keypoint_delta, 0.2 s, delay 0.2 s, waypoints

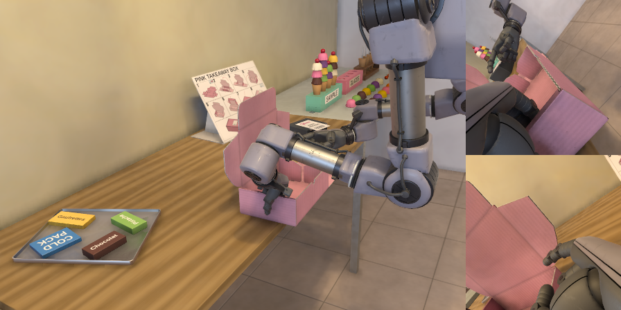R 220 500 1253, -54 22 -81, -83 -1 55, 15, tips 24 45 94, 26 110 121, 5 40 64, -11 38 58, -27 36 54. L 71 562 1018, -18 96 23, -55 10 -83, 28, tips 15 -25 125, 22 -68 125, 5 -68 125, -11 -40 65, -27 -38 59. Base. Camera 1387, -2 37 93, 100 6 0

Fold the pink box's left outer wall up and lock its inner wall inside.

R541491527517535505514531500t500499500i500500500m500500500r500500500l499500500 L487461509525508473528509482t500501499i500501500m500500500r500501509l500500500 B500500500
